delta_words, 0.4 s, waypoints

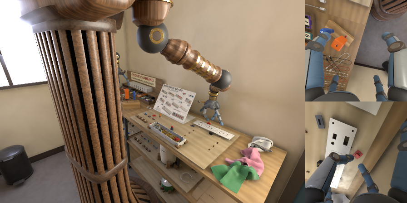R 510 609 1103, 0 100 -6, 97 1 25, 26, tips 0 -23 179, 146 0 157, 0 23 179, -146 0 157. L -360 386 1435, 0 100 0, 16 0 -99, 195, tips 0 110 179, 110 0 179, 0 -110 179, -110 0 179. Camera 677, 0 37 93, 100 0 0

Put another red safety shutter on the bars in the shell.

R left 2 down 36 away 6 ccw 2 tipright 1 open 1t500500500i500500500m500500500r500500500 L up 1 near 1 tipaway 0
